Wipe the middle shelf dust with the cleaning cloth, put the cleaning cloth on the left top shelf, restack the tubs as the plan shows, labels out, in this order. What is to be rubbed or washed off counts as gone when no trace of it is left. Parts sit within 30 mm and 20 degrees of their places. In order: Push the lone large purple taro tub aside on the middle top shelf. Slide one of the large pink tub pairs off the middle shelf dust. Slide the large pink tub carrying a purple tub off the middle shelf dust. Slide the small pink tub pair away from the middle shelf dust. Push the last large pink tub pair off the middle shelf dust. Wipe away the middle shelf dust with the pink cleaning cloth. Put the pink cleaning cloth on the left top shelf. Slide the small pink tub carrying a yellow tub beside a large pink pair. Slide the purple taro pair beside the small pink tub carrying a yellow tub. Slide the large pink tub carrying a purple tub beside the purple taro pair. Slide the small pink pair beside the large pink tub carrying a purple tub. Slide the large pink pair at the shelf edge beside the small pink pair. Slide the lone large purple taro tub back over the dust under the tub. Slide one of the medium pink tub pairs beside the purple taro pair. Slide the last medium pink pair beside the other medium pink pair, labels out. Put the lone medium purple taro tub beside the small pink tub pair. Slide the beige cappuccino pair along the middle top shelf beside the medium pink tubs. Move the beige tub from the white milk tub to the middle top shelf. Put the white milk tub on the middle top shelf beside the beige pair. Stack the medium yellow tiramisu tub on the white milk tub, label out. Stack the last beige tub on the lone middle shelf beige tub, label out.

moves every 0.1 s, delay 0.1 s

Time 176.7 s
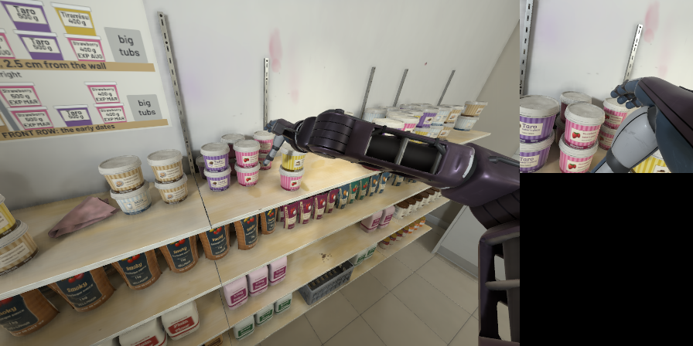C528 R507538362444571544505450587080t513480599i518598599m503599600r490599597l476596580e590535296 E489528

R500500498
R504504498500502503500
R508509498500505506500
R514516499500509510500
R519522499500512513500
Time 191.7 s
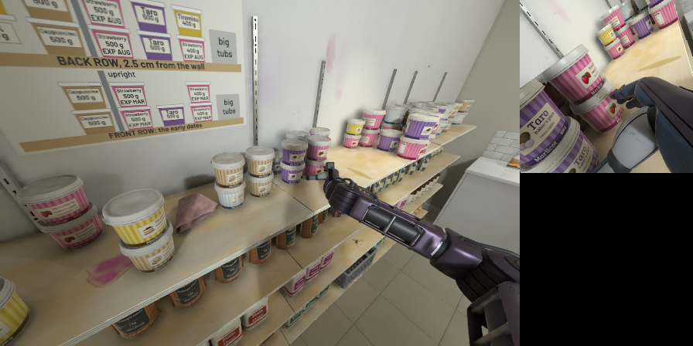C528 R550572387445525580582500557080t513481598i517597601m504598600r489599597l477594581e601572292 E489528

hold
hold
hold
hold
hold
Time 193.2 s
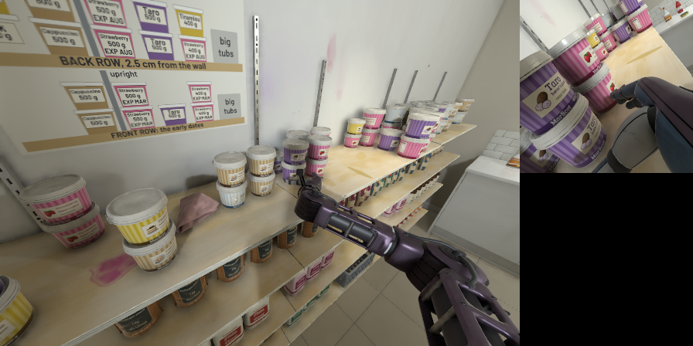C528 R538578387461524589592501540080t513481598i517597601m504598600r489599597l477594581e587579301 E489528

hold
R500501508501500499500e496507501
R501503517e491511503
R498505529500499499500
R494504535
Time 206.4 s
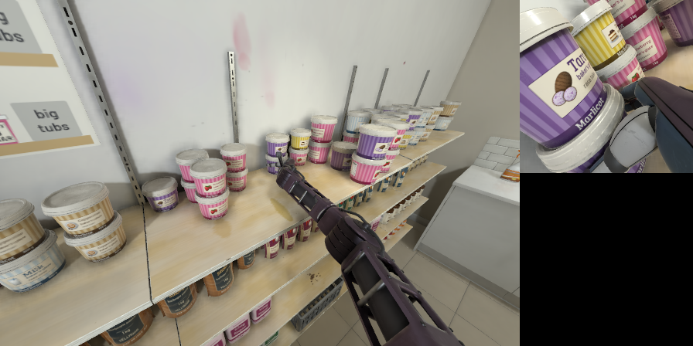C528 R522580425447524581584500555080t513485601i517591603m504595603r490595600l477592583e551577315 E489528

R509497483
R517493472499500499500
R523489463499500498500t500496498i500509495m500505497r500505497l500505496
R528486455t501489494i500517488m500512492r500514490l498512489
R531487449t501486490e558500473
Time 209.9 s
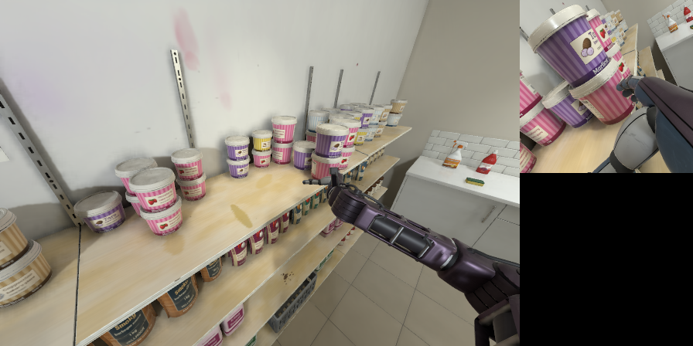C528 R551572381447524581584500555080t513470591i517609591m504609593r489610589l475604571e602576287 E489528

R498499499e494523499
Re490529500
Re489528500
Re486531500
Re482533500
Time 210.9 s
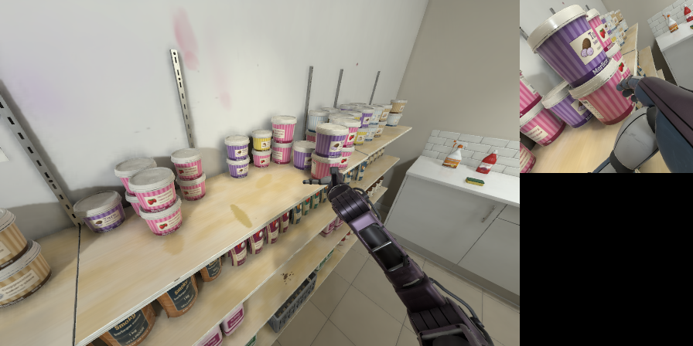C528 R551572381447525581584500555080t513470591i517609591m504609593r489610589l475604571e587601288 E489528

R505501500500499500500e475521500
R514502502501497501500
R528504507501493502500
R541506511501489502500
R550506516502486502500
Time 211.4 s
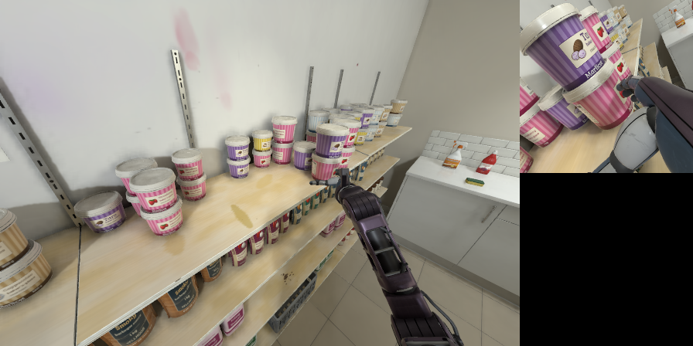C528 R558574383441523578580501560080t513470591i517609591m504609593r489610589l475604571e581609287 E489528

R552504520502483502500
R551502522502483502500
R550500522502485502500
R543500519503488502500
R532498515503490501500
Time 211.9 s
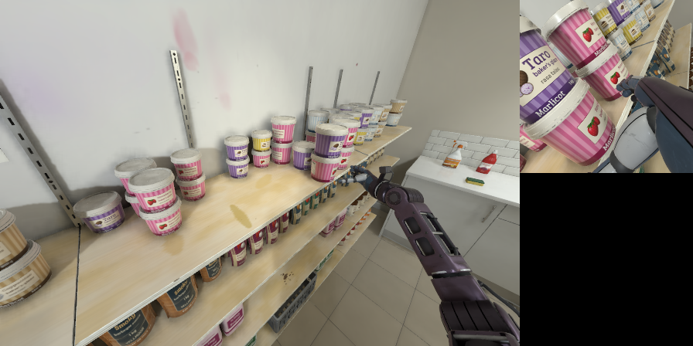C528 R581576393422519560561501579080t513470591i517609591m504609592r489610589l475604571e596594284 E489528

R517499509502494500500
hold
R500499499500500500500
hold
hold
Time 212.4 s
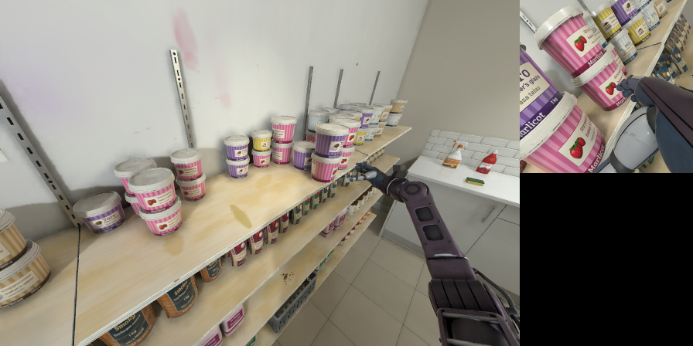C528 R588576396418517554555500584080t513470591i517609591m504609592r489610589l475604571e593589290 E489528

R492501504
R484503511
R472504519
R466503523
R465501524
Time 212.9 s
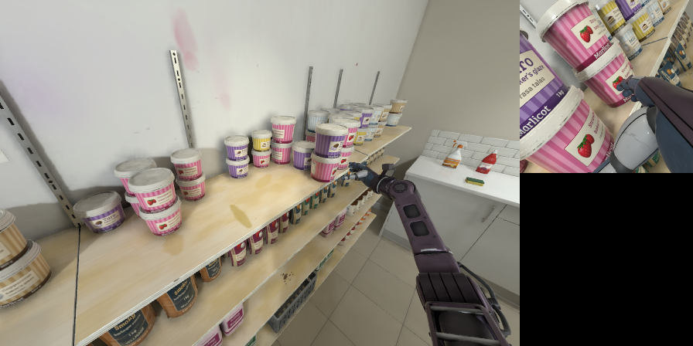C528 R581577401418517554555500584080t513470591i517609591m504609592r489610589l475604571e590589294 E489528

R468500521t500503503i500493505m500494504r500495504l501495505
R476499516t500505504
R483499510i500493505m500495504r500495504l501495505
R491499504i500494504m500495504r500495504l501495504
Rt500502501i500495503m500495503r500495504l500495504
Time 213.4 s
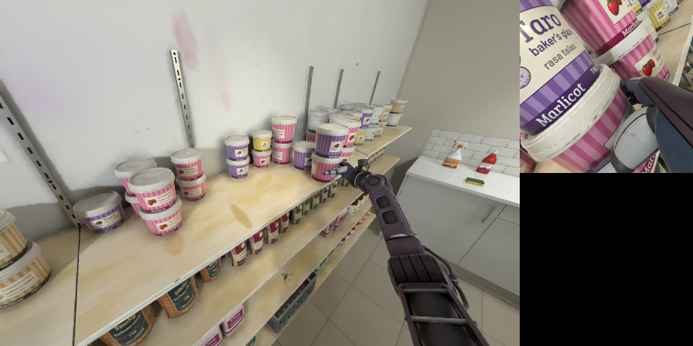C528 R569578410418517554555500584080t513474594i517602597m504604597r490605593l476597579e580587302 E489528

Rt500502501i500495503m500495503r500495504l500491507
Rt500503502i500495503m500495503r500494504l499492505
Rt500504503i500501500m500496503r500494503
Rt500504503m500496503r500494503
Rt500505503m500495503r500494503l500501500
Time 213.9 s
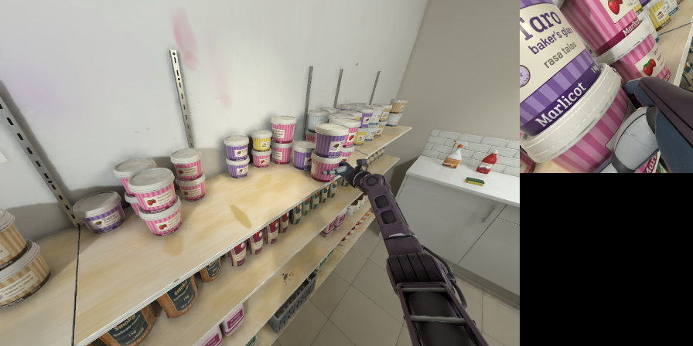C528 R569578410418517554555500583080t513479597i517598599m504596602r490596599l476585587e580587302 E489528

Rt500505503m500497502l500505497
Rt500505503m499500500r500501500
Rt500505503l500503498
Rt500506503m500500499
Rt500507503
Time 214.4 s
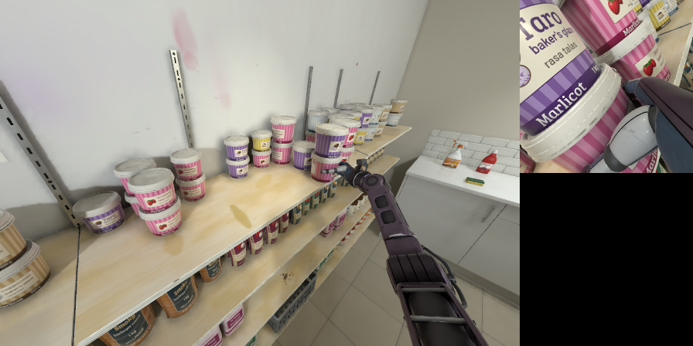C528 R569578410418517554555500583080t513485602i517599599m503596602r490595600l476590584e580587302 E489528

Rt500507502
Rt500507502i500494503m500497501r500497501
Rt500520504i500487505m500492502r500495502
Rt500533503i500481506m500488502r500493502l500499501
Rt501538503i500481506m500488502
Ri500483505r500494502l500498501e504497499
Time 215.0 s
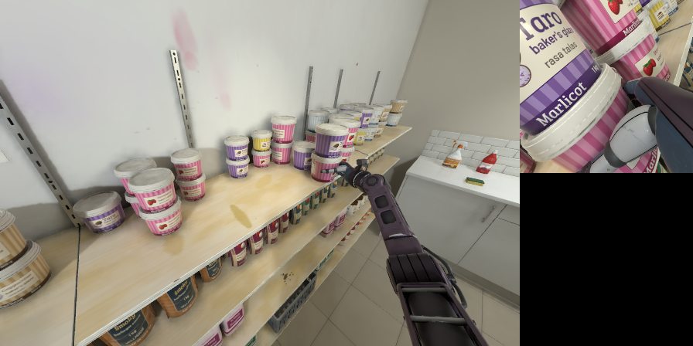C528 R569578410418517554555500583080t513490603i517596600m503595602r489594600l476590584e580587302 E489528

Rl500498501e509493498
Re512489497
Rm500488502l500501499e512488498
Re511488497
Re509489498
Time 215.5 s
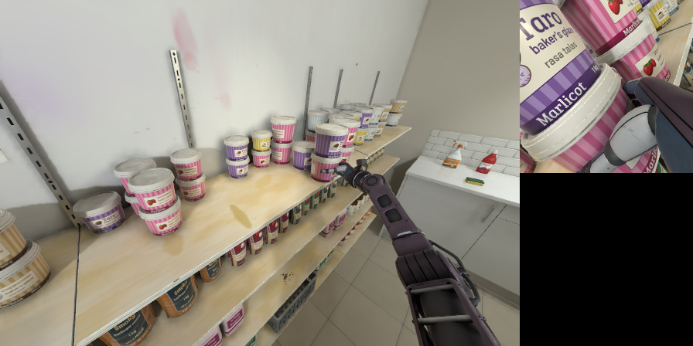C528 R569578410418517554555500584080t513491603i517596600m503595602r489594600l476588585e583584301 E489528

hold
hold
hold
R490499495e508497495
R482499491499500499500e513496491
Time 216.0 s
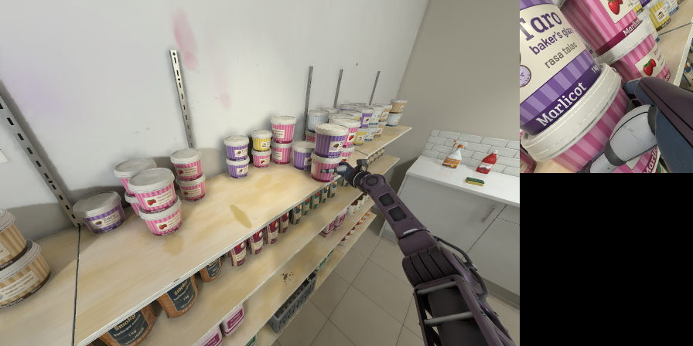C528 R569578410418517554555500583080t513491603i517596600m503595602r489594600l476589585e586581300 E489528

R473499487
R466498485t501534502m500486502r501492502
R461498487
R461499491
R463499495
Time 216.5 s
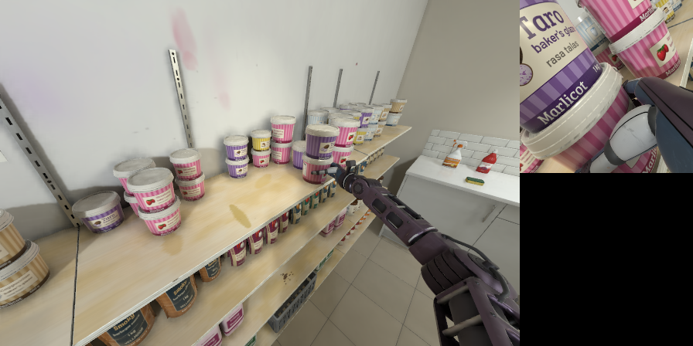C528 R558578406418518555555500583080t513492604i517597599m503596602r490595600l476589585e591578297 E489528

R464499498
R464498501
R463499503
R462499505
R463499506
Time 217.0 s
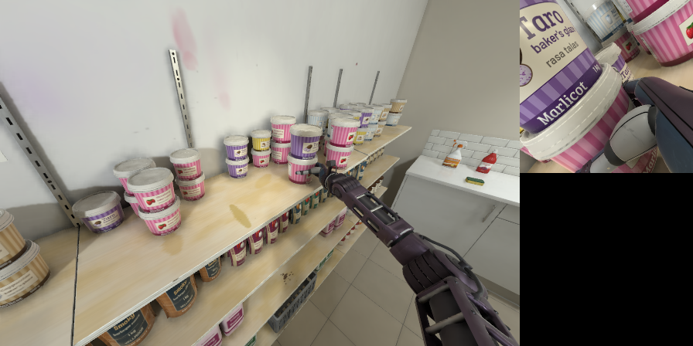C528 R543578406418518554555500583080t513492604i517597599m503596602r490595600l476589585e586583300 E489528

R464499507
R465499507
R465499507
R465499507
R465499507e476500512
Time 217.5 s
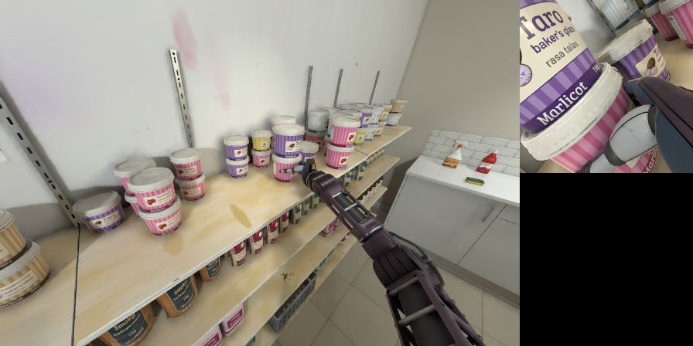C528 R528578410418518554555500583080t513491604i517597599m503596602r490594600l476589585e575586305 E489528

R464499508e475498511
R465499508
R467499507
R476499504
hold
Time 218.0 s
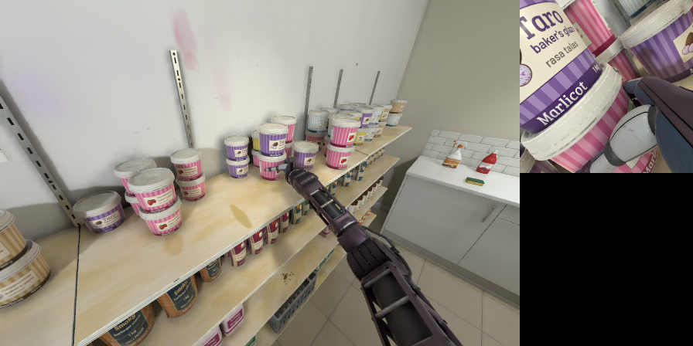C528 R514578414418518554555500583080t513491604i517597599m503596602r490594600l476589585e563587310 E489528

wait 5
R497498498i500484505m499486503r500493502
hold
hold
R492499499
R487499500
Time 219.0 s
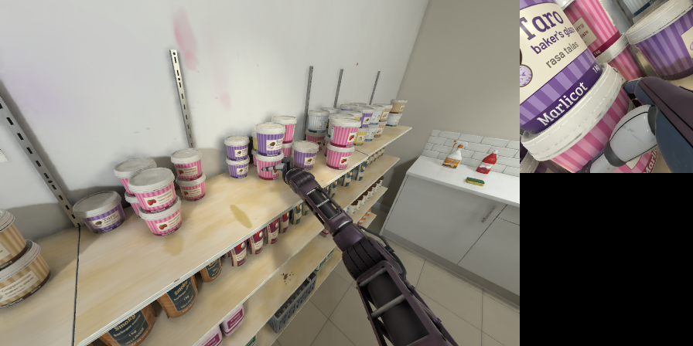C528 R512578414418518554555500583080t513491603i517597600m503595602r489594600l476589585e561587310 E489528

R483499500
R482499501
R484499501
R487499501
R490499500
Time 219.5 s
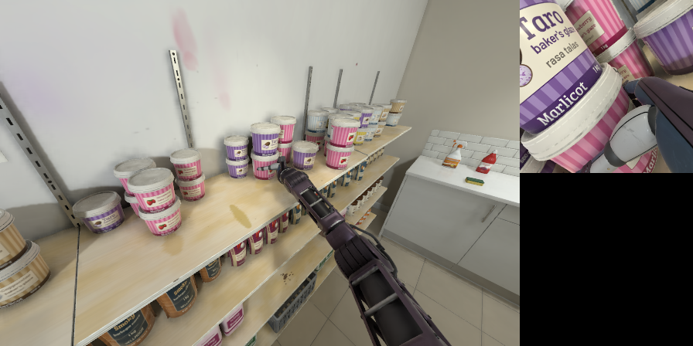C528 R507578415418518554555500583080t513491604i517597599m503595602r489594600l476589585e556587312 E489528

R491499500
R491499500
hold
R493499499t501533503m500485503
hold
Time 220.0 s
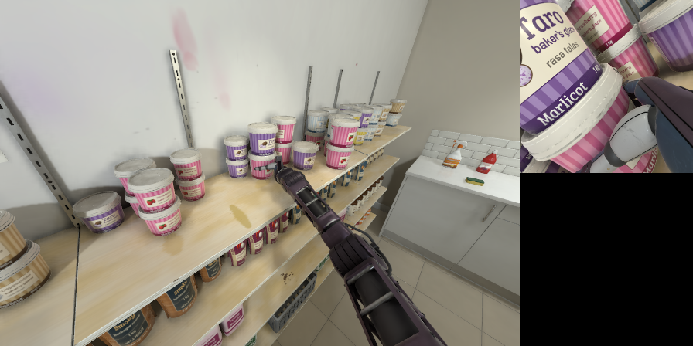C528 R505578415418518554555500583080t513491604i517597599m503595602r489594600l476589585e554587312 E489528

hold
R494499499
R493499499
R492499499
hold
R493499498
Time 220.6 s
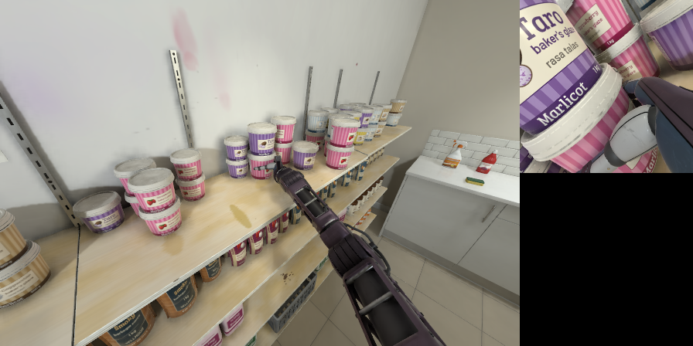C528 R504578416418518554555500583080t512491603i517596600m503595603r489594600l476589585e553586312 E489528

R493499498
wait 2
R492499499
R491499499
hold
R491499499
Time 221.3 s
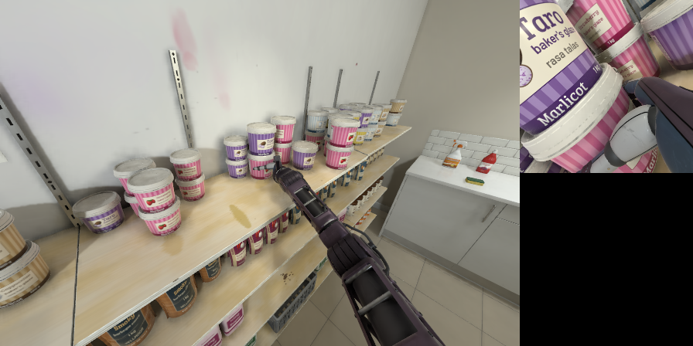C528 R504578416418518555555500583080t512491603i517597600m503595603r489594600l476589585e552586313 E489528

R491499499
hold
R492499499
Ri500485505r501492502
hold
hold
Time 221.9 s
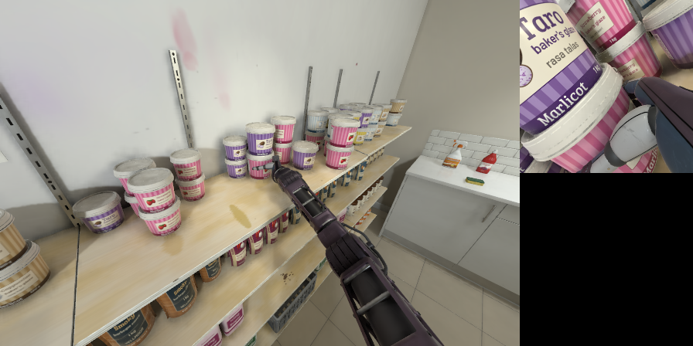C528 R503578416418518555555500583080t512491603i517597600m503595603r489594600l476589585e551586313 E489528

R495499498
R496499498
R498499498
R499499498
R499499498
R499499498
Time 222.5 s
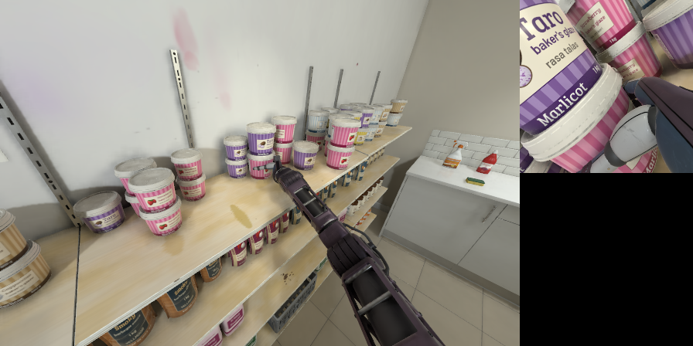C528 R504578415418518554555500583080t512491603i517596600m503595603r489594600l476589585e553586312 E489528

hold
R499499498
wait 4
R500499497
hold
Ri500487504
hold
hold
R501499497
R502499497
R503499497
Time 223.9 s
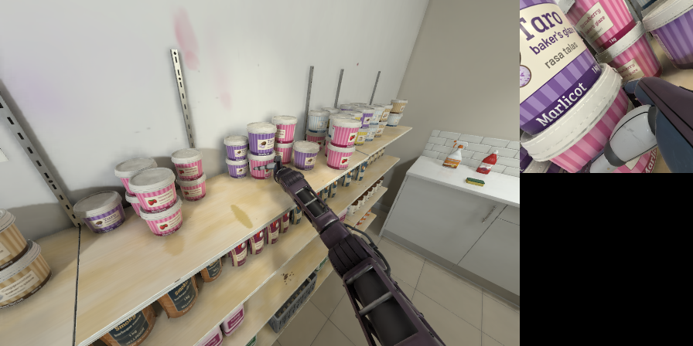C528 R505578415418518554555500583080t513491603i517596600m503595603r489594600l476589585e554587312 E489528

hold
R503498497
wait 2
R503499497
R504499497
hold
R505498497
hold
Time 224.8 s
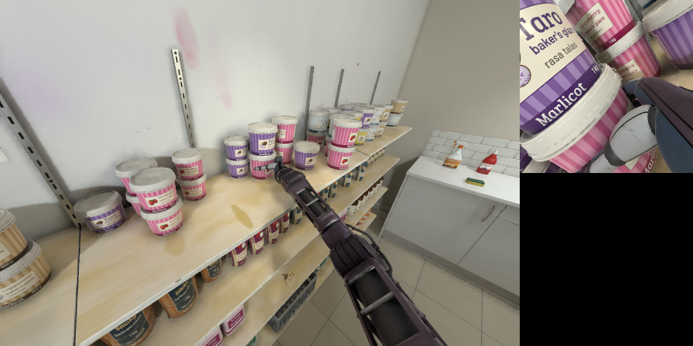C528 R505578415418518554555500584080t513490603i517596600m503595603r489593600l476589585e556587312 E489528

hold
hold
R504499498
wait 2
R501498498t500525504i500491503m500490502r500494502
R498498498t500508502i500497501m500497501r500498501
Rt500499499i500501499m500501499r500501499l500501499
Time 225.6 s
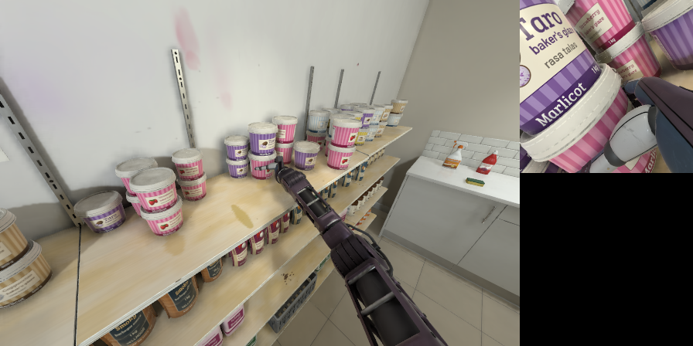C528 R506578415418518554555500584080t513490603i517596600m503594603r489593600l476589585e556587312 E489528

R498499498t500497498i500503498m500503498r500503498l500503498
Rt500496497i500505496m500505496l500505496
R498499497t500487491i500513490m500513490r500513491l498513489
Rt502484489i500511492m500510492
Rt500488492i500506497l499508492
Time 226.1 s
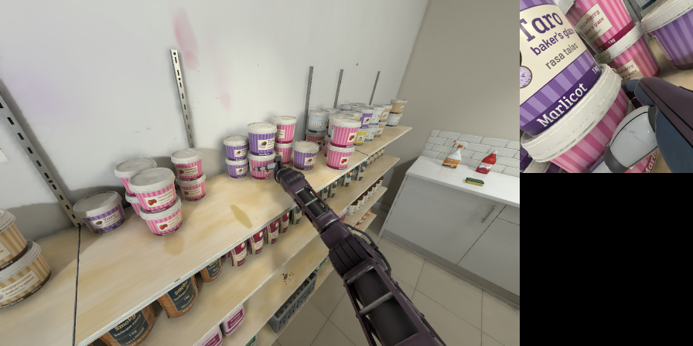C528 R505578415418518554555500584080t513484600i517602595m503601599r489598597l476595580e554587312 E489528

Ri501500501r500504497l500503497
Rt499499499
hold
hold
hold
